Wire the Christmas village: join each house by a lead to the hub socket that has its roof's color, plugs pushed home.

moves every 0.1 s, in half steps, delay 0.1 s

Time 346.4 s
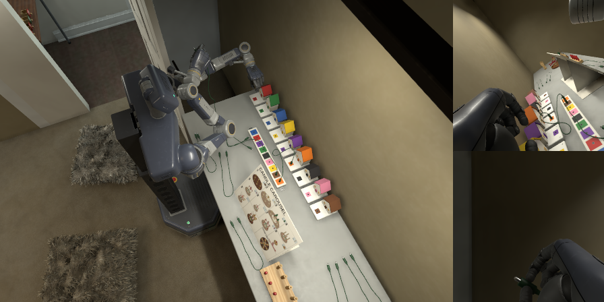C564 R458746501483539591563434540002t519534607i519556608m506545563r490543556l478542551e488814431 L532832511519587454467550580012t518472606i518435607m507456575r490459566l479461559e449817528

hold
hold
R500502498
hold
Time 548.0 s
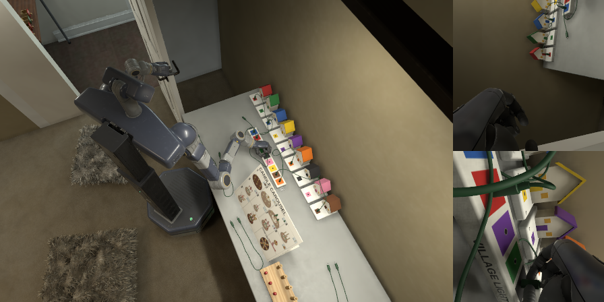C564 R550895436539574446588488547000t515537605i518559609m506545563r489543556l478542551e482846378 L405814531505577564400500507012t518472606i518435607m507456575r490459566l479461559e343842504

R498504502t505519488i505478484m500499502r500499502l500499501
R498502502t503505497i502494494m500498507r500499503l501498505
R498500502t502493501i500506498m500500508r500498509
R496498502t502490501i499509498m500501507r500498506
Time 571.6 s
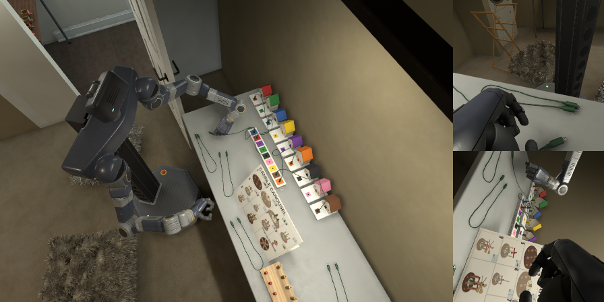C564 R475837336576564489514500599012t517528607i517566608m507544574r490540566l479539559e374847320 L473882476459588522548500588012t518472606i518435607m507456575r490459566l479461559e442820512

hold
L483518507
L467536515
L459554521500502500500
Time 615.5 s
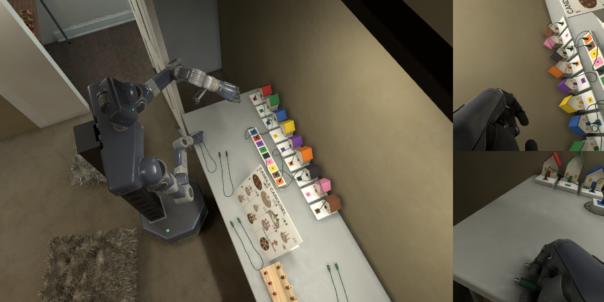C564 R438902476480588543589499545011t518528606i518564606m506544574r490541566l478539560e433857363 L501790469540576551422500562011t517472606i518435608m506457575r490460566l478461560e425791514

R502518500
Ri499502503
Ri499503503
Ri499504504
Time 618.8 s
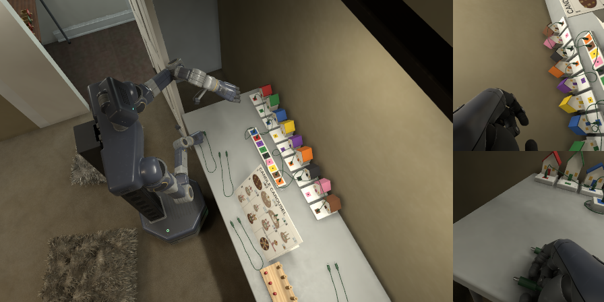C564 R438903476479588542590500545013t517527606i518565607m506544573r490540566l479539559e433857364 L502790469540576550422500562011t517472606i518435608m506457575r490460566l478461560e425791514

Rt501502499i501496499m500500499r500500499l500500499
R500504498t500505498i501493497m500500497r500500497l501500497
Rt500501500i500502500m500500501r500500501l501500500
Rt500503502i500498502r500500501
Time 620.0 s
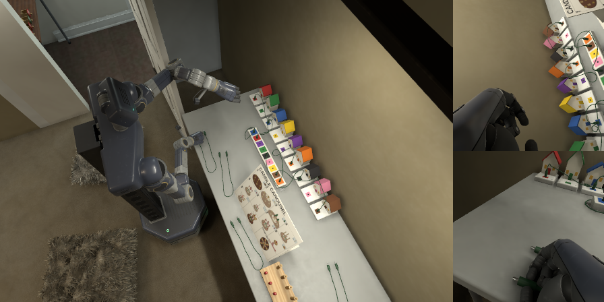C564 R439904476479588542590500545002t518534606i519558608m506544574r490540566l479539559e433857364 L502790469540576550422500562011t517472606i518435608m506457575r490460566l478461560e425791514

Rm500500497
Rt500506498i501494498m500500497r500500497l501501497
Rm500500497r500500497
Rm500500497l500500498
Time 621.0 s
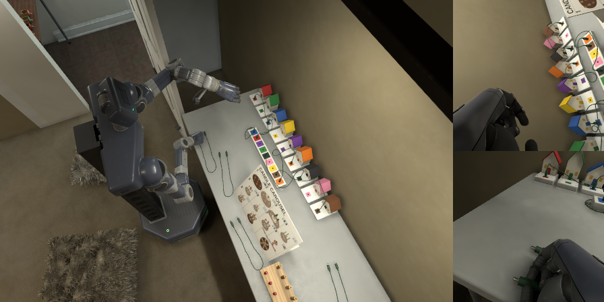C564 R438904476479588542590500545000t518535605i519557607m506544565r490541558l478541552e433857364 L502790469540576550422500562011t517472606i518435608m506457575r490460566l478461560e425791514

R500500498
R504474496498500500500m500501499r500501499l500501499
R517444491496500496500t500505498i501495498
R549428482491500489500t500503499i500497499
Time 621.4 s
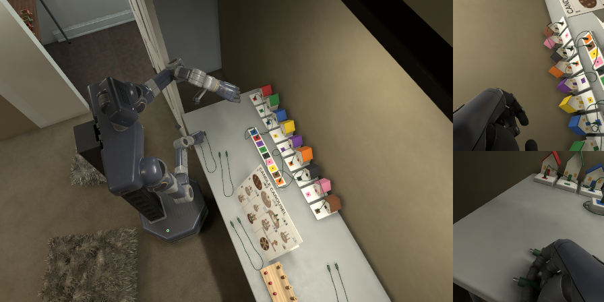C564 R440898475480589541590500544001t518535606i519557608m506544563r490542557l478542551e433857363 L502790469540576550422500562011t517472606i518435608m506457575r490460566l478461560e425791514

R576426476487500481500t500502499i500498499m500500501r499501500l501500501
R592432473482500477500i501497498r499501501
R596438473480498477500e553484512
R598442472480498475500m500500501r500500501l500499501e559480514
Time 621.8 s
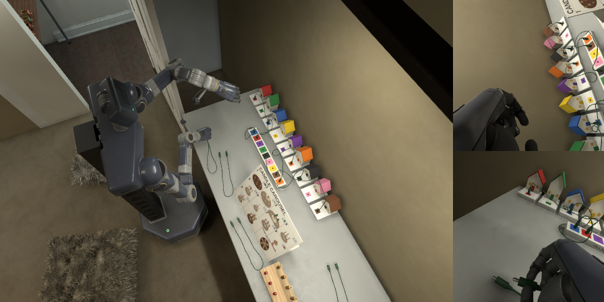C564 R460883469494595529589492546001t518535606i519557608m506544564r490542557l479542552e440855364 L502790469540576550422500562011t517472606i518435608m506457575r490460566l478461560e425791514

R600446472480498473500i500497499m500500502l500499501e557476512
R600452472478496474500r500500501e557474510
R600454472478494474500e557470508
R602460472478492474500
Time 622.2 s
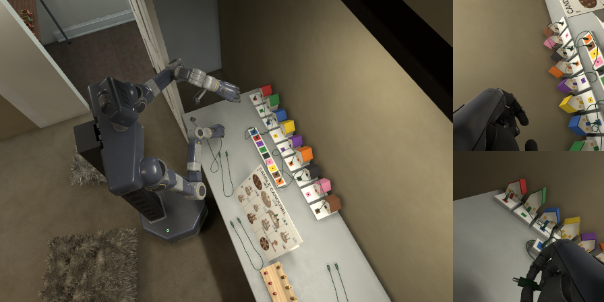C564 R483872462512598513585483551002t518534606i518557608m506544566r490542558l478541553e452850366 L502790469540576550422500562011t517472606i518435608m506457575r490460566l478461560e425791514

R606464472476492474500
R606470474474492472500t501502499
R606472474474490472500t501503499i501496498m500500499
R604476474472488472500t501504498i501495497r500500499l500501499e554460494
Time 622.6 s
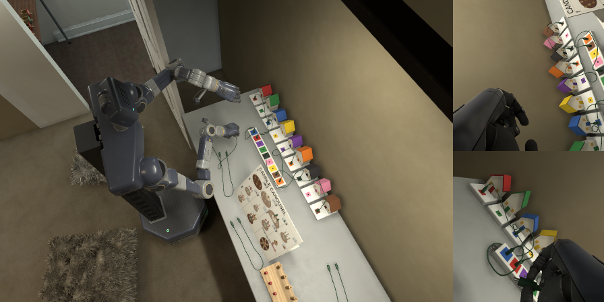C564 R507864455532595495577477560002t518534606i518557608m506544566r490542558l478541553e462843365 L502790469540576550422500562011t517472606i518435608m506457575r490460566l478461560e425791514

R604478474470486470500t500505498m500500498r500501498e552456494
R604484474468486470500i501494497e546456496
R602492476464484471500i501495498m500501498l500500499
R599506480458486471500i501495497r500500499
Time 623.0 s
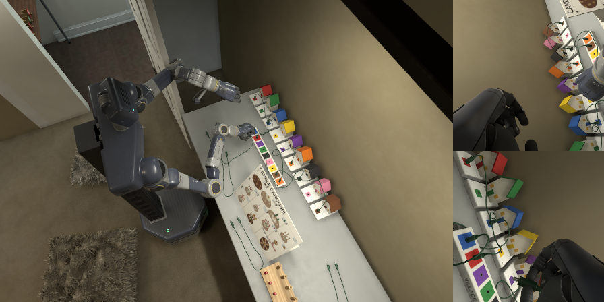C564 R531860449553582477564480574001t518534606i519556608m506545564r490543557l478542552e472834364 L502790469540576550422500562011t517472606i518435608m506457575r490459566l478461560e425791514

R589522485456488469500t501506497i501494497
R566550493456490471500
R542570499460494477500t501507497i501493497
R518566501475498486500
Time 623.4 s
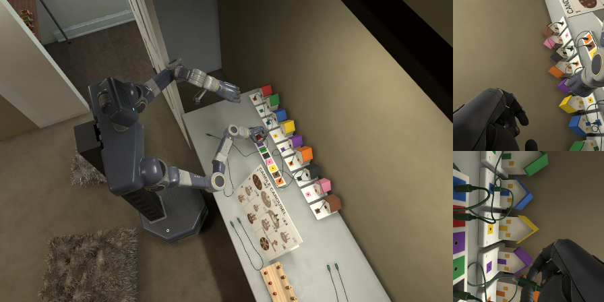C564 R548869446568559457556495582001t518535606i519556608m506545563r490543556l478541551e475829372 L502790469540576551422500562011t517472606i518435608m506457575r490460566l478461560e425791514

R502552502489500493500
R494530500496500498500t500506498i501494497
Rt500504499i501496498
R498502498t500503499i500497498m500499501r500500501l501500501
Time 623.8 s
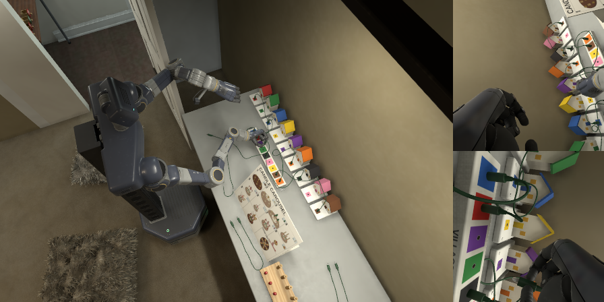C564 R548875446570554454556498583001t518534606i519556608m506545563r490543556l478541551e474830375 L502790469540576550422500562011t517472606i518435608m506457575r490460566l478461560e425791514

Rm500499502
Rr500499502l501499502
Rm500500502
R498502498
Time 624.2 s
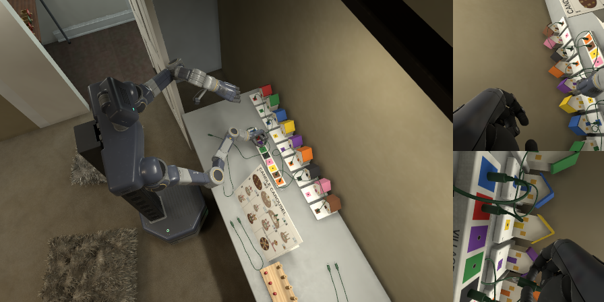C564 R548875446570554454556498583001t518534606i518557608m506544565r490542558l478541553e474830375 L502790469540576550422500562011t517472606i518435608m506457575r490460566l478461560e425791514

R496518500
R496538500498498500500
R496552500496498502500e496498520
R498558500
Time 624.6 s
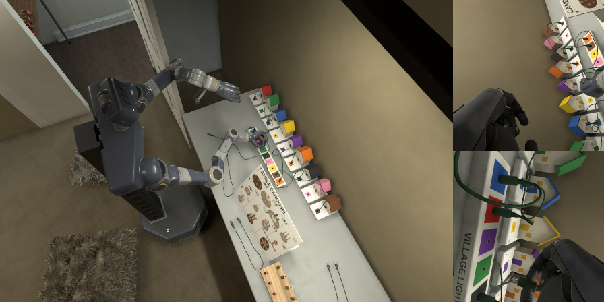C564 R548883446570554453556500583001t518534606i518557608m506544565r490542558l478540553e472830378 L502790469540576550422500562011t517472606i518435608m506457575r490460566l478461560e425791514

R498548500t501504498i501496498
R498534498
R498518498
Rm500500501
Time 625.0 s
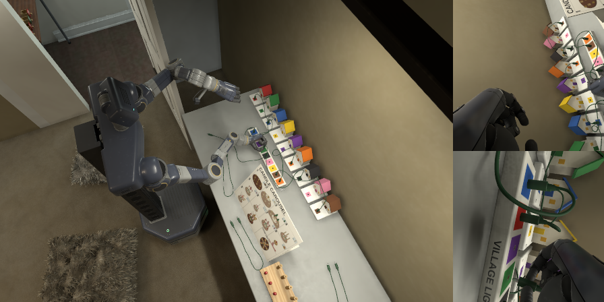C564 R548890446570554453556500583001t518534606i519557608m506544565r490542558l478540553e470831381 L502790469540576550422500562011t517472606i518435608m506457575r490460566l478461560e425791514

hold
hold
hold
hold
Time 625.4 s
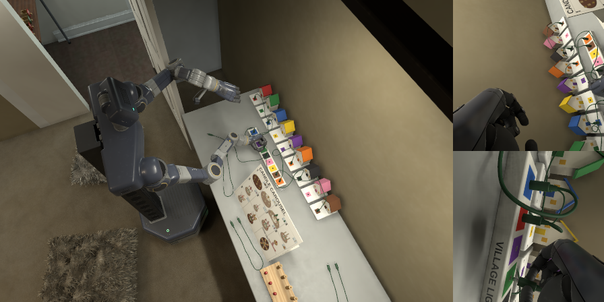C564 R548890446570555453556500583001t518534606i519557608m506544566r490542558l478540553e470831381 L502790469540576550422500562011t517472606i518435608m506457575r490460566l478461560e425791514

R500504498
R500506498
R500508498
R498508498
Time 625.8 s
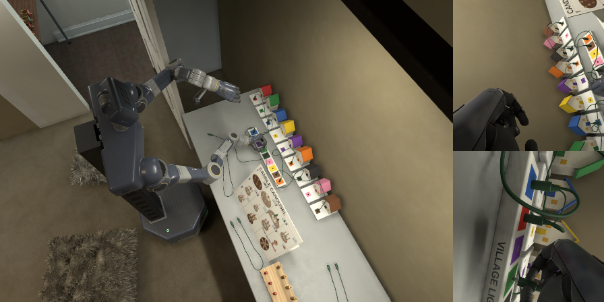C564 R548891446570555453556500583001t518534606i519557608m506544566r490542558l478540553e470831382 L502790469540576550422500562011t517472606i518435608m506457575r490460566l478461560e425791514

R498508498
R498508498
hold
Rt501505499i501495498m500500499r500500499l500501499
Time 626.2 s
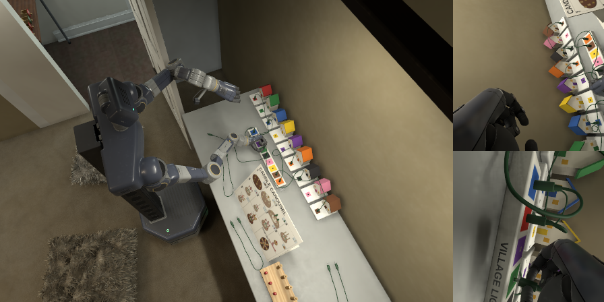C564 R548892446570554453556500583001t518535606i519557608m506544566r490542558l478540553e470831382 L502790469540576550422500562011t517472606i518435608m506457575r490460566l478461560e425791514

Rt501505498i501494497m500500498r500501498
Rt501506498m500500497
Rt501507497i501493496l500501499
R498504498500500502500
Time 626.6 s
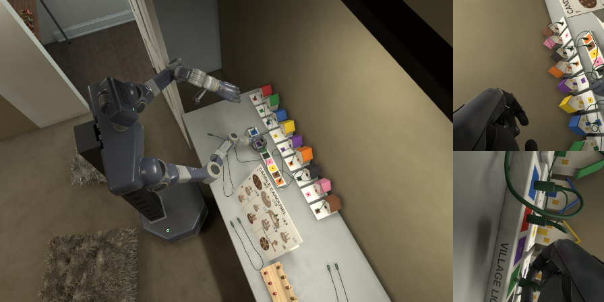C564 R548892446570555453556500583001t518535606i519556608m506544563r490543557l478542552e470831382 L502790469540576550422500562011t517472606i518435608m506457575r490460566l478461560e425791514

R496506498509500509500m500501499r500500499
R496504498519500517500t502507497
R494504496524498520500
R494506496523498518500
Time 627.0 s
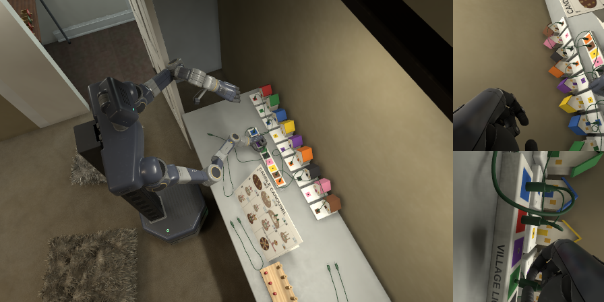C564 R547892446564566461555496583001t517535606i519557608m506545563r490543556l478542551e471832377 L502790469540576550422500562011t517472606i518435608m506457575r490460566l478461560e425791514

R494506498519498515500
R494506498513500509500
hold
R494506500502500502500
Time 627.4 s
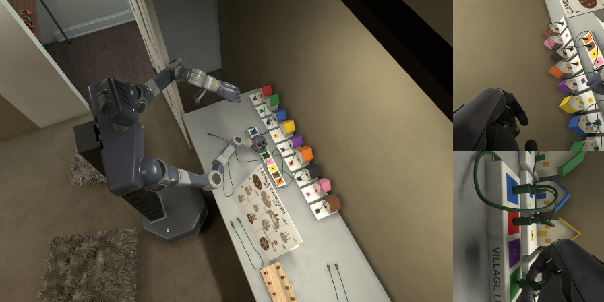C564 R547893446560574468556491583002t518535606i518557608m506545563r490543556l478542551e471833373 L502790469540576550422500562011t517472606i518435608m506457575r490460566l478461560e425791514

hold
hold
hold
hold
hold
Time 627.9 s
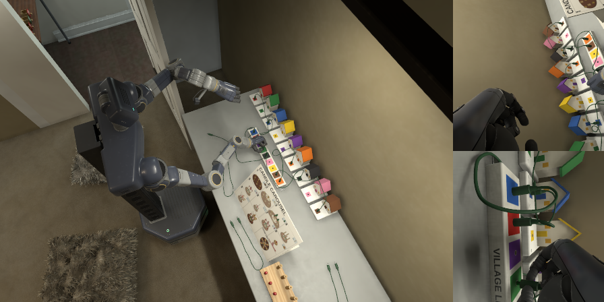C564 R546893447559574468555491583002t518535606i518557608m506545563r490543556l478542551e471833373 L502790469540576550422500562011t517472606i518435608m506457575r490460566l478461560e425791514

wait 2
Rt501510495i502490494m500499501
R496504500t502518489i504482488m500499502r500500501l501499501
R496504500500500502500t504527481i506475480
Rt504528480i506474479m500501500l501500500
R496508498502500500500i507474478
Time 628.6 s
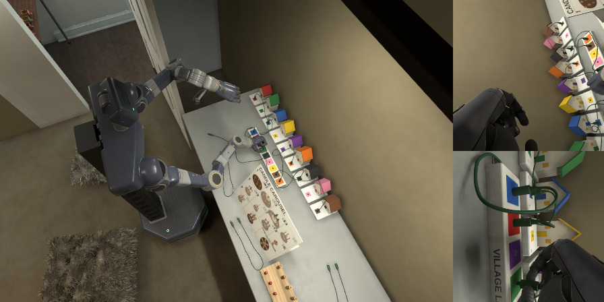C564 R546893447559574468556491583000t517535606i518557609m506544564r490543557l478541552e471833373 L502790469540576550422500562011t517472606i518435608m506457575r490460566l478461560e425791514

R496514498504500498500i507473477r500500499
R494518498504500498500t505527479m500500499l500500499
R494520498504500498500
R496524498
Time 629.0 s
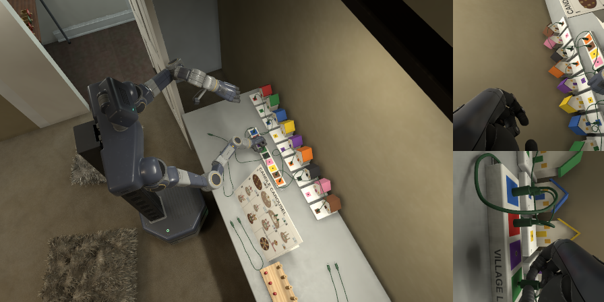C564 R546893447561574470555488582000t516536606i518558609m506545563r490543556l478542551e470834372 L501790469540576551422500562011t517472606i518435608m506457575r490460566l478461560e425791514

R496526498504498500500
R496524498
R496524498502500500500
hold
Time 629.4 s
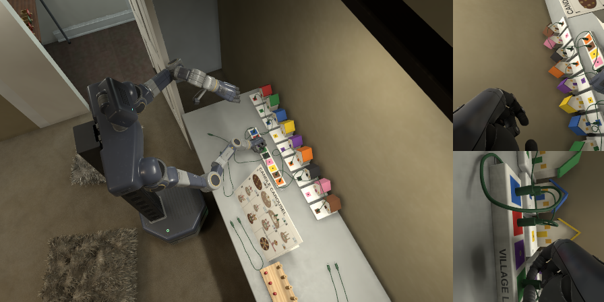C564 R546895447562574472555486582000t515537606i518558609m506545563r490543556l478542551e470835372 L502790469540576551422500562011t517472606i518435608m506457575r490460566l478461560e425791514

hold
hold
hold
R494510498t506524483i506474479m500499501l500500501
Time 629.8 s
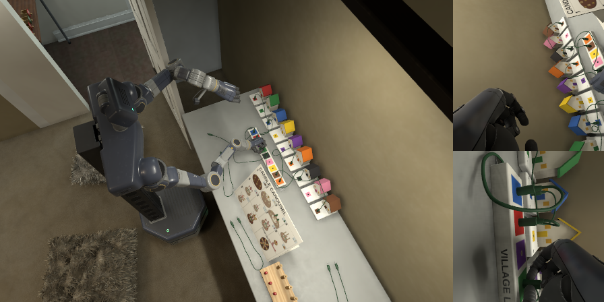C564 R546895447562573472555485582000t515537605i518558609m506545563r490543556l478542551e470835372 L501790469540576551422500562011t517472606i518435608m506457575r490459566l478461560e425791514

R494506498t504512494i503485489m500499505r500499502l500500503
R496504500t503498500i500501496m500498510r500498507l501498507
R494504500t502491501i499508498m500499509r500498506l501498505
R492500501t502489501i498509498m500500508r500499505l500499503
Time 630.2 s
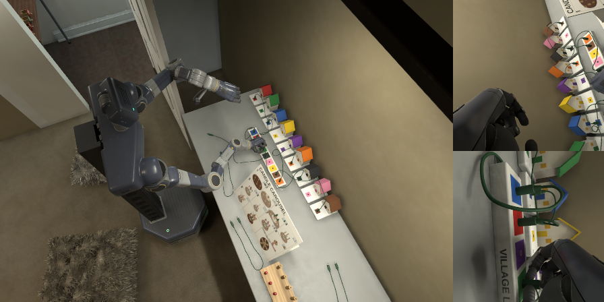C564 R546895447562574472555485582000t516536606i519559608m506543568r490541560l479540555e469835372 L502790469540576550422500562011t517472606i518435608m506457575r490460566l478461560e425791514

R490494501i498508500m500500504r500500504l500500502
R480480506t500497500i499502500r499500505
R469466510m500500501e505496490
R455452517i500499501r500500502l500500501e505496492
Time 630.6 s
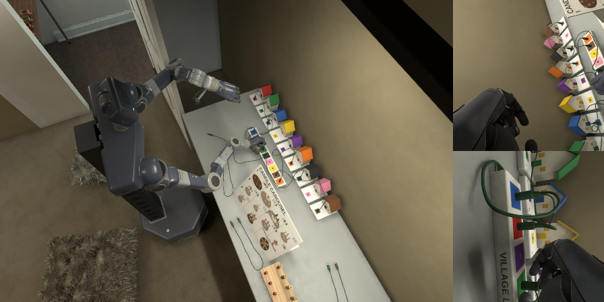C564 R543892448562574472555485582014t517527607i517567607m506543574r490541566l478540558e469836370 L502790469540576550422500562011t517472606i518435608m506457575r490459566l478461560e425791514

R448446522t500501500e504498496
R447452520r500500499e502498502
R453462518l501499501
R467474513
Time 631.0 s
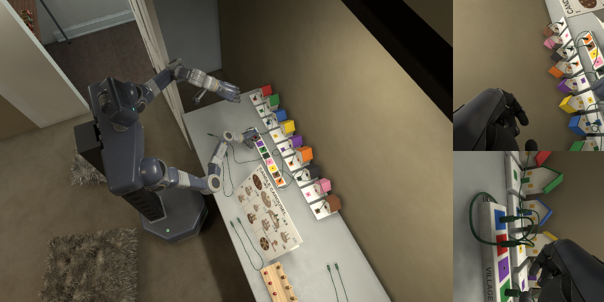C564 R532881453562574472555485583012t517528607i517566608m506543575r490541566l478540559e469836369 L502790469540576550422500562011t517472606i518435608m506457575r490460566l478461560e425791514

R481484508
hold
R498498500
hold
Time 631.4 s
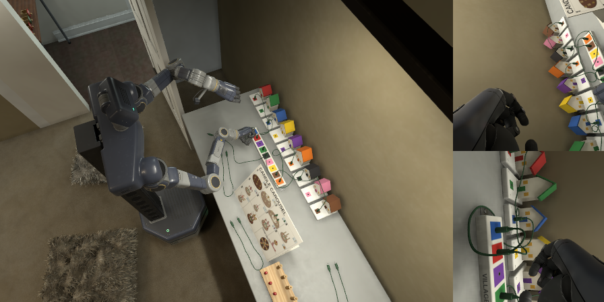C564 R529878454562574472555486582012t517528607i517566608m506543575r490540566l479539560e469836370 L502790469540576550422500562011t517472606i518435608m506457575r490460566l478461560e425791514

hold
R471502490507498510500i500499500
R442504480514494521500
R419504470518492531500e475530440
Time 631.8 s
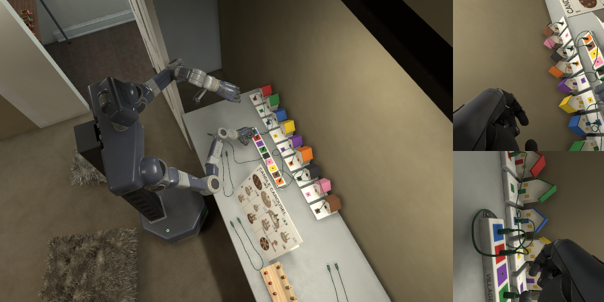C564 R522879453556579477554486583012t517528607i517566608m506543575r490540566l479539560e467839365 L502790469540576550422500562011t517472606i518435608m506457575r490460566l478461560e425791514

R405504465521490539500e467532432
R397504464521488542500e457532433
R395506466519486543500e451530440
R395508466517486545500e448528446
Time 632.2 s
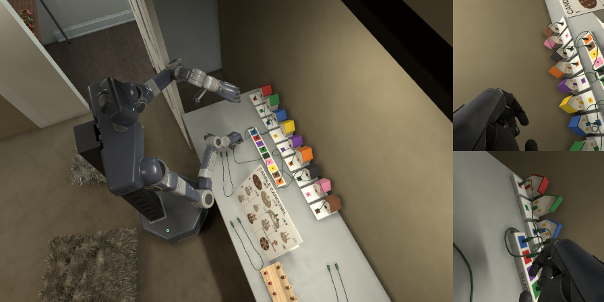C564 R500879447532595495550487585012t517528607i517566608m506543575r490540566l479539560e457846350 L502790469540576550422500562011t517472606i518435608m506457575r490460566l478461560e425791514

R395510466515486545500e446524450
R395510466513484545500
R395510466512484547500
R395510466512484547500e451508464
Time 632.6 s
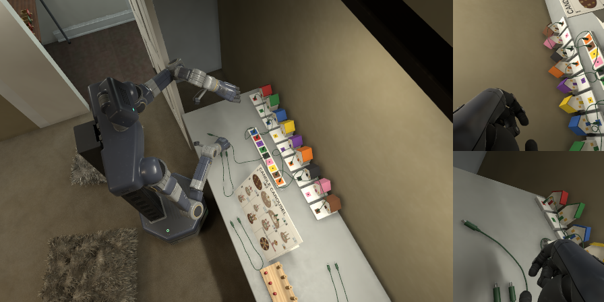C564 R476881440499600509544492589012t517528607i517566608m506543575r490540566l479539560e443852340 L502790469540576550422500562011t517472606i518435608m506457575r490460566l478461560e425791514

R397510468510482547500
R401512467507482546500
R405512469507484544500
R426512476505486534500
